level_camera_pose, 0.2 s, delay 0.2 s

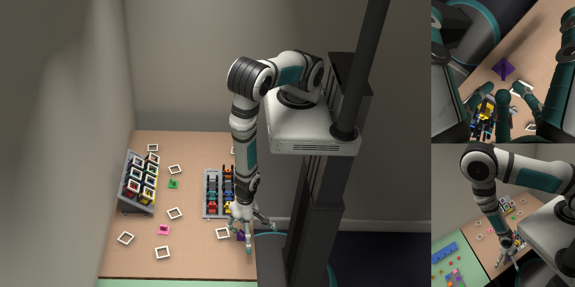R 132 1315 1065, 0 100 1, -99 0 17, 94, tips 0 -119 127, 111 -36 129, 16 21 147, 12 -17 93, -25 -8 147. Base. Camera 2219, 2 65 76, 100 -3 0
R533829516500600501401500517094t500500500i500500500m500500500r500500500l500500500 B500500500

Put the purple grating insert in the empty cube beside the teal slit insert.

R533833517500600501402500517094
